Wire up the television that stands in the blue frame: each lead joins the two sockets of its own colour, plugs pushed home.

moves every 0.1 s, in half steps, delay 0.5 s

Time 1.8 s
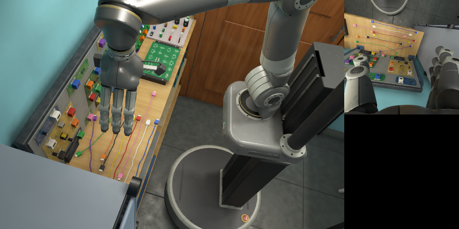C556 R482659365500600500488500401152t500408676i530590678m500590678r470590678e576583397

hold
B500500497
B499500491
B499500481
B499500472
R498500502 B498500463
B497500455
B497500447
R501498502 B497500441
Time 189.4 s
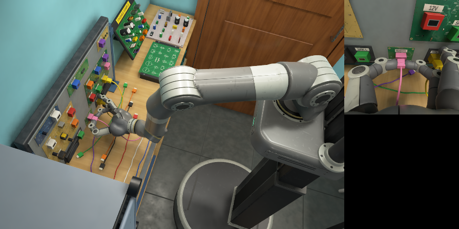C556 R444759411409528531532497595011t500480657i530596676m500515659r470596676e519644366

R481498507
R496498501
R498498501
hold
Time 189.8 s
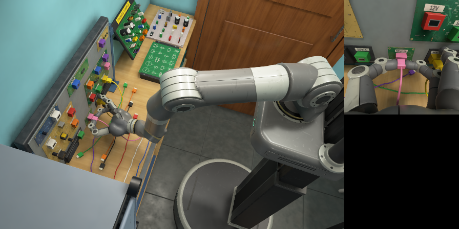C556 R444759411409528531532497595012t500481656i530597676m500516658r470596676e519645365

R497500503
hold
R500500500500500500500
hold
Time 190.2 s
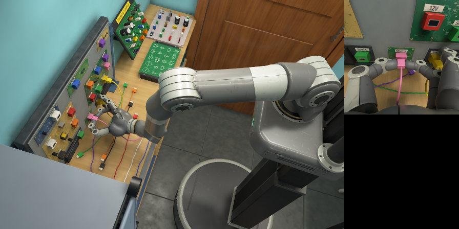C556 R444759411409528531532497595011t500481656i530597676m500515658r470596676e519644366

hold
hold
Rr500499500
Rt500517490i500504498m500473483r500504498
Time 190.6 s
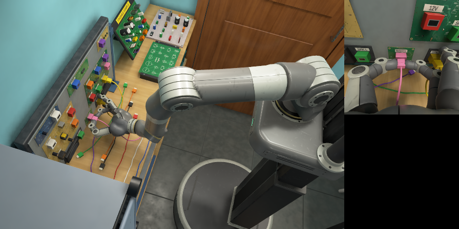C556 R444759411409528531532497595011t500480657i530596676m500515659r470596676e519644366

Rt500506497i500517490m500490494r500517491
Rt500496500m500505500r500522487
Rt500494501i500524484m500508501r500522485
Rt500494501i500516488m500509501r500517486
Rt500495501i500512491r500511491
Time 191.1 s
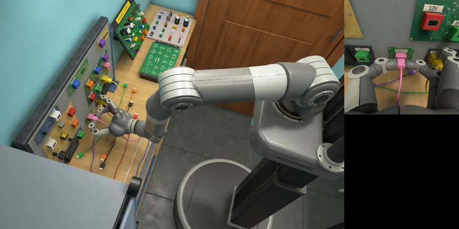C556 R444759411409528531532497595011t500481657i530596676m500515659r470596676e519644366

Rt500497501m500502501r500504496
Rt500499500
R509494495t500501500r500499501
R520486486t500501500m500499500
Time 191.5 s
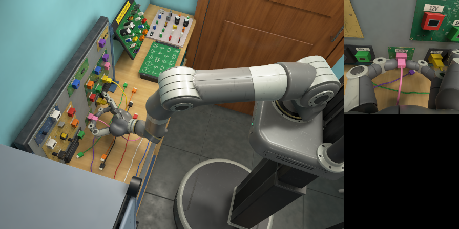C556 R444759411409528531532497595017t500478657i530613666m500519659r470616664e519644366

R532480471
R541476460
R545474449
R550472439e513468455
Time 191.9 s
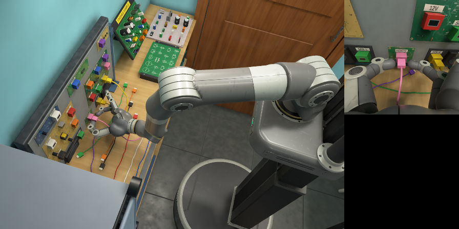C556 R445759411409528531532497595027t500474658i530625657m500524660r470624657e519644366

R553472434
R554472431500500500500
R556470439499500498500
R559466446498502494500
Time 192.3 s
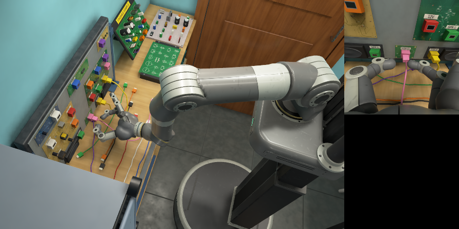C556 R453754404409528531532497595026t500475658i530625657m500523660r470625657e520639362

R559466468493506488500
R555468493486510480500
R548472521479514472500
R542476544472518465500
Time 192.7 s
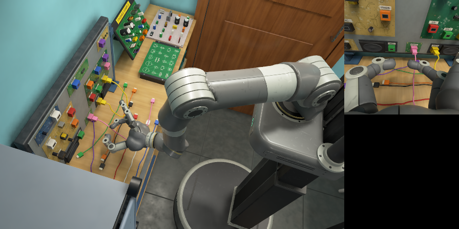C556 R465747389409529531531497595025t500475658i530625657m500523660r470625657e523631352

R537484565466522466500
R535490583464526466500
R535496596463530469500
R533504603463532473500
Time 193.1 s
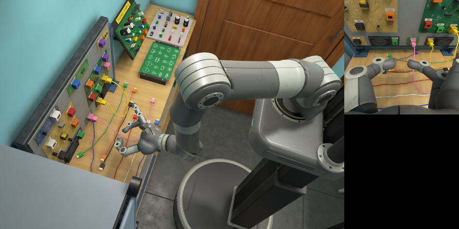C556 R478741384416542533536500593025t500475658i530625657m500523660r470625657e527616350

R534514609465536474500
R532520612467540474500
R532530610470542475500
R530538606472542476500
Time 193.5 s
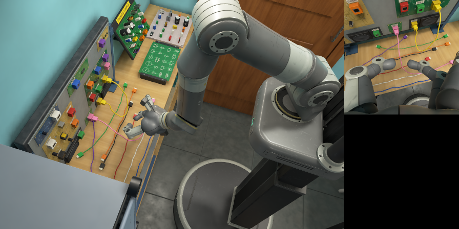C556 R486738399435569533554512583025t500475658i530625657m500523660r470625657e533594369

R530544600474544475500
R527550592476546475500
R525558580476548475500
R524566570476548475500
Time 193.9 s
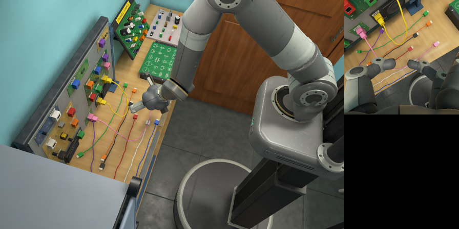C556 R493741420456585528575518563025t500475658i530625657m500523660r470625657e539585394

R521570556475546479500e465588532
R518572543477542485500e480584550
R513564529484532491500e486574543
R507550514490518497500e492554531
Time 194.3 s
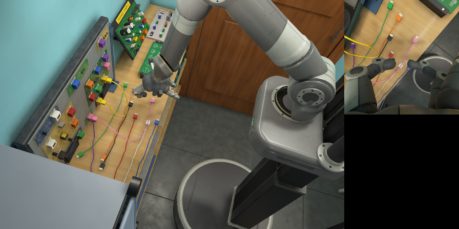C556 R502753444484597519596511525025t500475658i530625657m500523660r470625657e538591408

R503528503496508499500
hold
R500500500
hold
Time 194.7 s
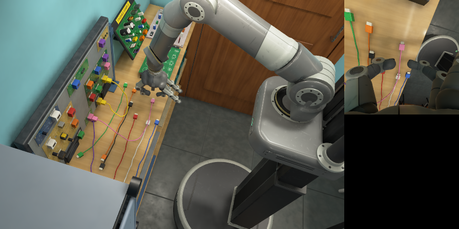C556 R506769456503600503600498491025t500475658i530625657m500523660r470625657e530610415

hold
R500510500
R499524503
R499534503500502500500
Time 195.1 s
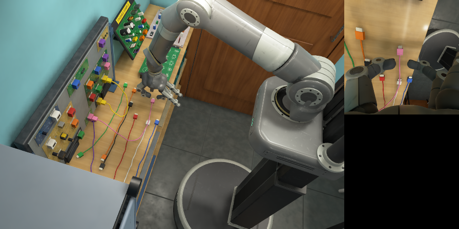C556 R507774457504600500599496485025t500475658i530625657m500523660r470625657e529617419

R500538500
R500534500
R500528500
R498522501
R500518500
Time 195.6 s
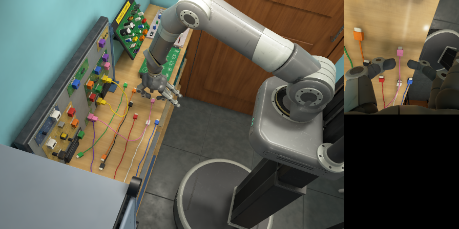C556 R506777457503600500599497485025t500475658i530625657m500523660r470625657e529620420

R500510500
hold
hold
Rt500503501m500495500
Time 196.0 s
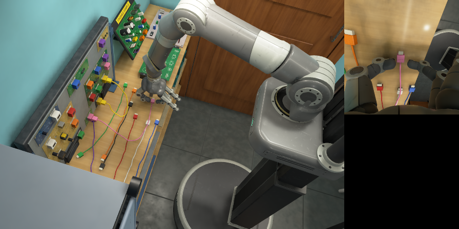C556 R506784457504600500599496484025t500475658i530625657m500523660r470625657e528626421

hold
Rm500495500
Rt500503501m500495500
Rm500495500
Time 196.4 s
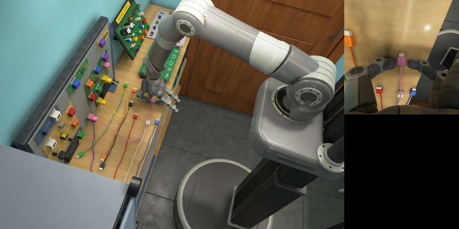C556 R506786457503600500599497484025t500475657i530625657m500523660r470625657e527628422

Rt500503501m500495500
Rt500499500i500499501m500498499r500499501
Rt500501499i500496504m500496497r500495504
Rt500503498i500493506m500494496r500493506
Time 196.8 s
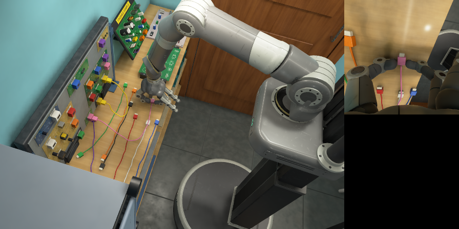C556 R506786457503600500599497484018t500477657i530625657m500519660r470625657e528628422

Ri500491507r500493506
R504502499t500504499i500490508m500493497r500492506
R504496499i500493505r500492506
R502486499i500496502r500492506
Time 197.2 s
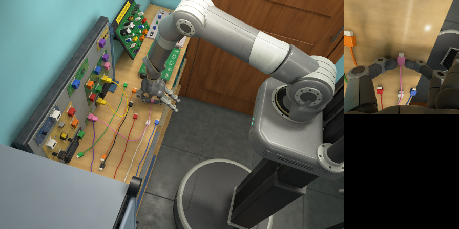C556 R506786457503600500599497484015t500478657i530625657m500516660r470624657e528628422

R500474500t500505499i500498501r500492505
R500466500i500496503r500492505
R500466500i500493504r500493504
R500472500t500504499i500495503r500492504
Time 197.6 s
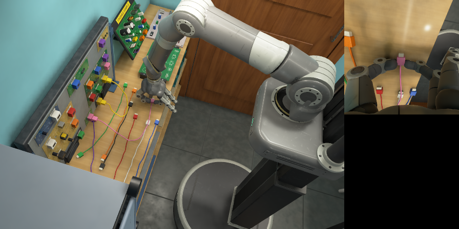C556 R506786457503600500599497484013t500478656i530611668m500515659r470615665e528628422

R502486499i500499500
Ri500498501r500494503
Rr500494502
Ri500496502r500495502
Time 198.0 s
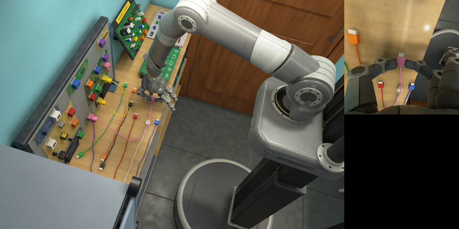C556 R506780457503600500599497484013t500479657i530608670m500515660r470606671e528624421

R498494501500498500500
R498480501503494501500
R496466499508488505500i500498501
R490456497514480510500
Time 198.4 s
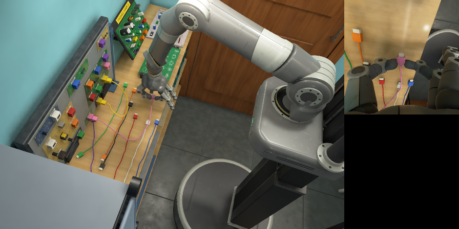C556 R506778457503600500599497484013t500479657i530603673m500516660r470598675e528620420

R484450497518472515500
R477454496519468523500
R475458496519466527500
R471460496518468532500
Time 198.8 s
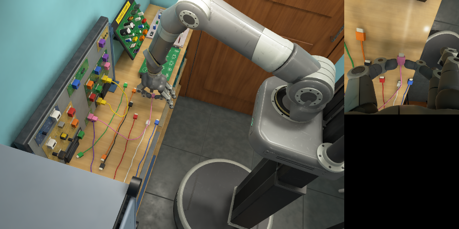C556 R506775457502600502599498488013t500479657i530600674m500516660r470594676e529618419

R464458494517468534500e580476596
R457456494519468536500e571490583
R454456491524472536500
R455458489527478533500
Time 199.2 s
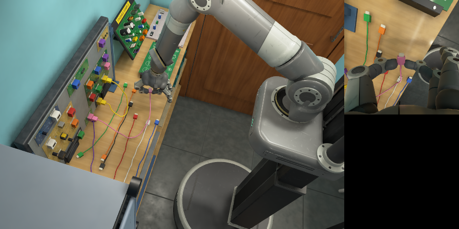C556 R501764457486598514599512510013t500479657i530598675m500516660r470594676e534606421

R459460487532484529500
R461464487536490523500
R466468489537494520500
R469472492541498519500
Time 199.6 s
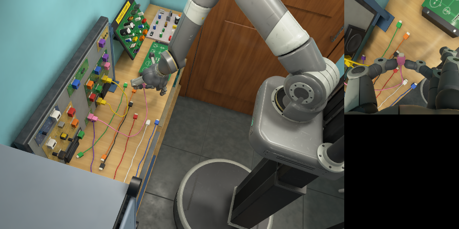C556 R493755456458588522587532537013t500479657i530598675m500516660r470594676e550599438

R472476493542500517500
R475478494542500515500
R475478494544500516500
R475480496547500517500
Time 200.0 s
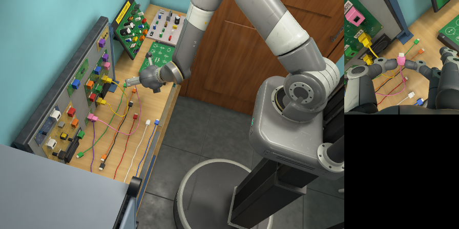C556 R483745453439570537575536556013t500479657i530598675m500516660r470594676e550600439

R473484497547500517500
R468484499547496519500
R464484500544494522500
R457488505540492522500
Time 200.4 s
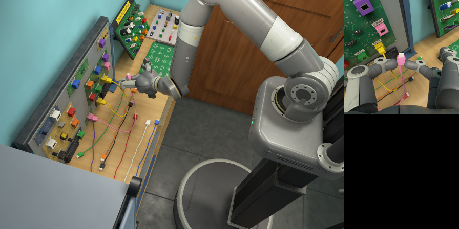C556 R477738452431548554570525567013t500479657i530598675m500516660r470594676e540607432

R454492508533492520500
R458496509522494513500
R469500507512496509500
R484500504
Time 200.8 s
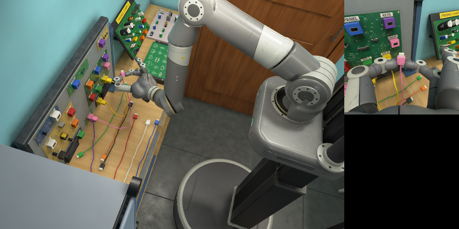C556 R470733452425517564566509575013t500479657i530598675m500516660r470594676e531622426

hold
hold
hold
hold
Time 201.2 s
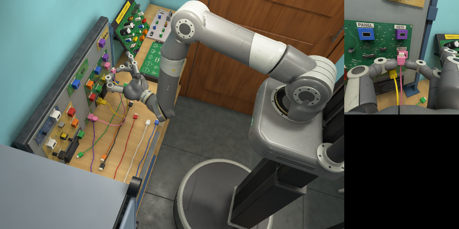C556 R460730453421495561561500579013t500479657i530598675m500516660r470594676e528636424

hold
R501500502
hold
hold
hold
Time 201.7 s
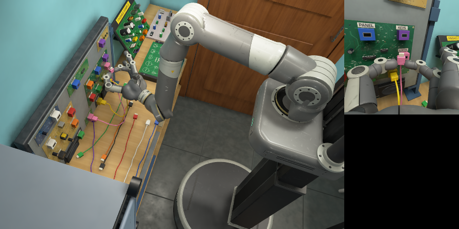C556 R459730454421493561561500579013t500479657i530598675m500516660r470594676e527638424

R491500505
R483498511t500503498i500498500m500495498
R483498513
R487500511t500503499m500496499r500502499
R489500510t500502499i500501499r500503499
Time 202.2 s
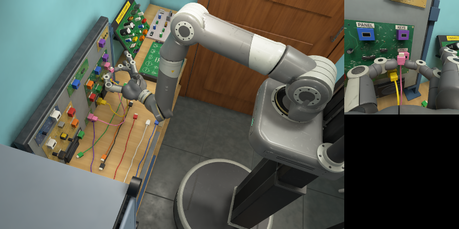C556 R459730454421493561561500579013t500479657i530598675m500516660r470594676e527638424

R487500511i500503499r500505498
R488500509i500504498r500505498
R493500505t500502500i500504498m500497500r500504498
R505500496i500504498r500504498
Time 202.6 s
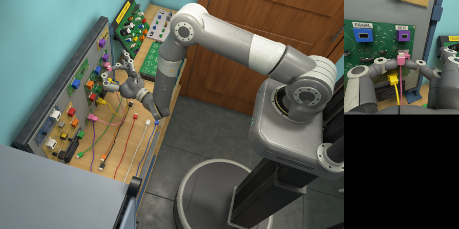C556 R456730456421493561561500579013t500479657i530596676m500516660r470594676e527638423

R517500487
R517500489i500503499r500503498
Ri500502499
Rr500502499
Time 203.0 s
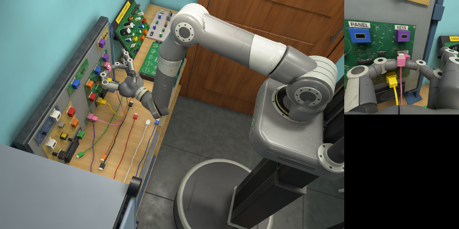C556 R455730457421493561561500579013t500479656i530599674m500516659r470599675e527638423

hold
hold
hold
hold
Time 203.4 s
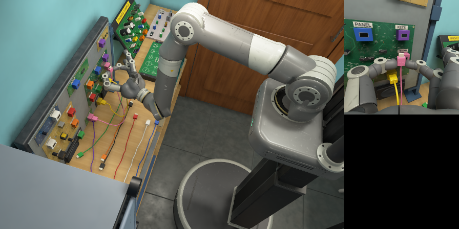C556 R458730455421493561561500579014t500479657i530603672m500516660r470602673e527637424

hold
hold
R503504501491496488500i500501499m500495498r500501499
R504510505480492473500t500504498i500498501m500493497r500497501
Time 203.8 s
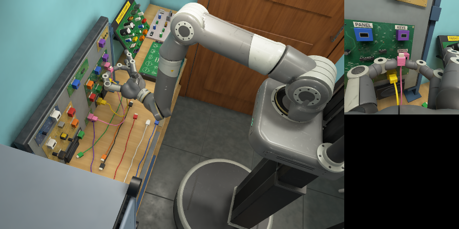C556 R458730455421493561561500579014t500479657i530604672m500516660r470604671e527638424

R506508504475490467500i500495503m500492497r500494503e507408478
R508510504476490464500t500505498i500493504r500493504
R506512504475490462500i500494503r500494503
R505514507475490462500i500495502r500496502
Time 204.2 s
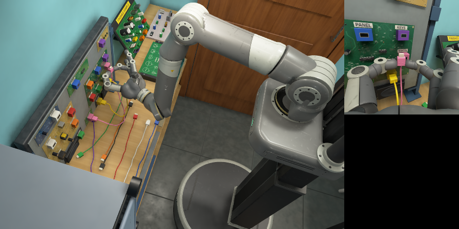C556 R458731455421495560561500580014t500479657i530604672m500516660r470604672e527638424

R507512506477490461500r500497501
R508512505477490460500
R508512504479490461500
R506512504481492466500
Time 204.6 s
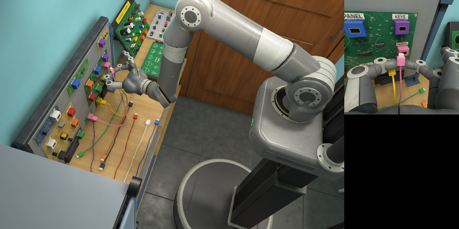C556 R459734456419525553554500584013t500479657i530599674m500515660r470599674e529621420

R499510503488494479500
R493508505
R483504506
R477502506
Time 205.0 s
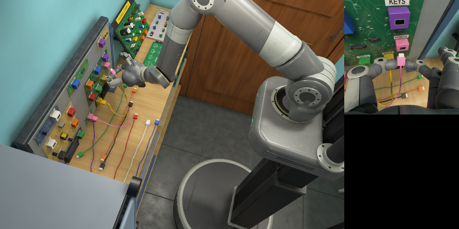C556 R461737457427555540548500588013t500479657i530595676m500516660r470595676e534605419

R482498504
R494494500
R499490498
R508490497500500500500
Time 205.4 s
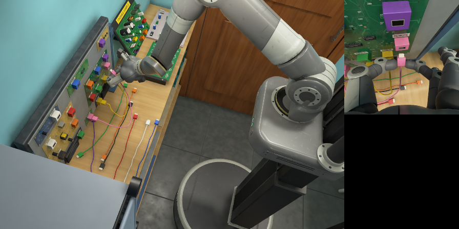C556 R460739457433567533544500590013t500480657i530595676m500516660r470595676e537600420

R509486497500498500500
R508484497
R504486501500498500500
R501488502500498500500
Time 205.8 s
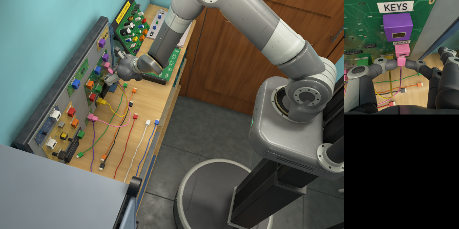C556 R457738458433567533544500590013t500480657i530595676m500516661r470595676e537600420

R498486501500498500500
R498486501501498502500e503492497
R498492501507498514500i500499500m500491495e496508506
R498498501511498526500e490530519
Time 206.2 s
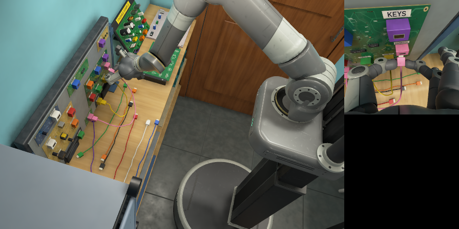C556 R459735457433567532543500590013t500479657i530595676m500516661r470595676e539597419

R501500502514496531500
R501500502514496533500
R501500502514498533500
R500500500514498533500
